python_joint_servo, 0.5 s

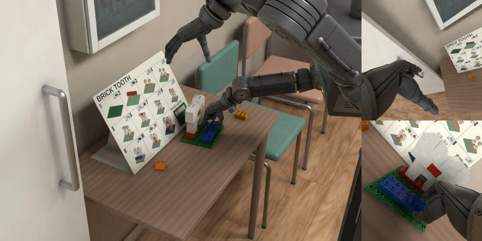R joints -15 28 1 94 13 -45 25, 408 -377 28, -1 0 -100, 96 -29 -1, 16, tips 13 19 104, 13 58 105, 6 37 57, -8 35 50, -18 34 46. L joints 138 28 -116 117 90 -67 86, 471 53 518, 0 0 -100, -100 0 0, 81, tips 13 10 103, 18 -89 104, 3 -90 105, -11 -90 102, -24 -88 86. Torso joints 814. Base. Camera 387 1161 1058, 8 -83 -55, -100 -10 0
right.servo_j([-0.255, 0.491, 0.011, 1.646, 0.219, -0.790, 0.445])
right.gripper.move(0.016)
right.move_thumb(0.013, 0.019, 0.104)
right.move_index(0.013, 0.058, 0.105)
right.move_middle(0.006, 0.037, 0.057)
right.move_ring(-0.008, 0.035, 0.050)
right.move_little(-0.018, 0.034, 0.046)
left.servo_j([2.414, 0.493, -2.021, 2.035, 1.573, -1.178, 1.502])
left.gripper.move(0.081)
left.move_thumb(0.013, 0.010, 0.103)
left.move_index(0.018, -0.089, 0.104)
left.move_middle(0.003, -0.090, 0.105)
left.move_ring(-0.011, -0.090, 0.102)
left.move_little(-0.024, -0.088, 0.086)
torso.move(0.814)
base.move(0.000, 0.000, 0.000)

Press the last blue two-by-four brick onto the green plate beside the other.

right.servo_j([-0.231, 0.483, -0.009, 1.567, 0.232, -0.730, 0.427])
right.gripper.move(0.000)
right.move_thumb(0.018, 0.059, 0.084)
right.move_index(0.020, 0.021, 0.084)
right.move_middle(0.006, 0.037, 0.054)
right.move_ring(-0.008, 0.036, 0.048)
right.move_little(-0.018, 0.034, 0.043)
left.servo_j([2.409, 0.485, -2.021, 2.022, 1.574, -1.177, 1.496])
